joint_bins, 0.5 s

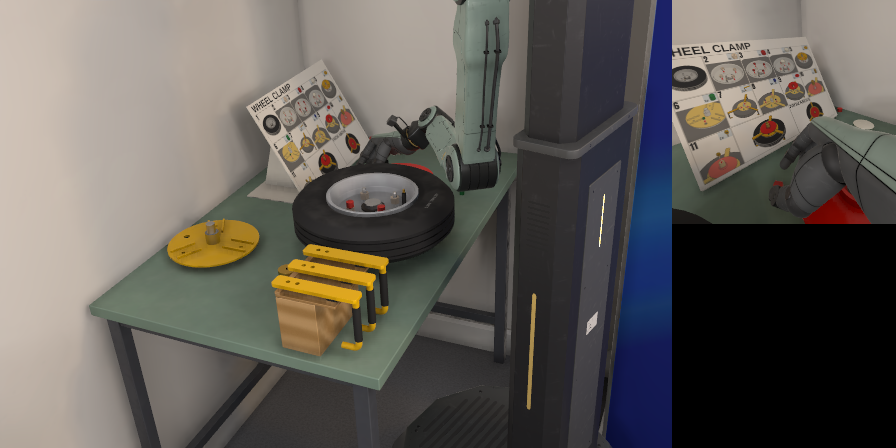R joints 42 1 90 45 -59 -5, 566 -193 789, 38 55 -74, 82 -57 0, 15, tips 19 32 149, 20 81 150, 8 52 89, -13 48 80. Torso joints 669. Base. Camera -670 1215 1647, 61 -64 -47, -75 -66 -8

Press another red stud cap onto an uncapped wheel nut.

124 130 119 130 136 125 34 128 128 128 128 128 128 128 128 128 128 128 128 128 128 128 128
